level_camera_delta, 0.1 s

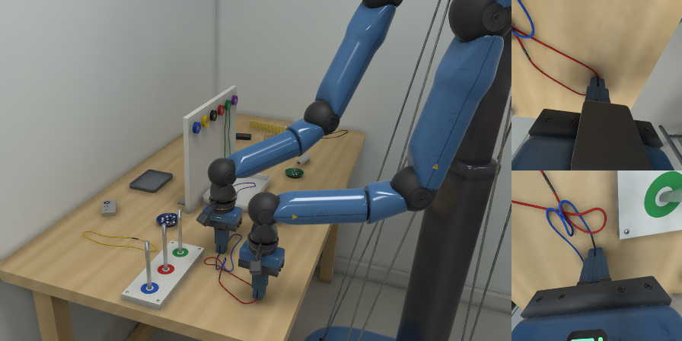R -62 744 1089, 0 100 0, -95 0 31, 2. L 38 739 903, -1 100 0, 93 1 -36, 2. Base. Camera 756, 2 42 91, 100 -4 0

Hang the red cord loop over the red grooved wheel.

R500500500500500500498 L519494484500500503498 B500500500
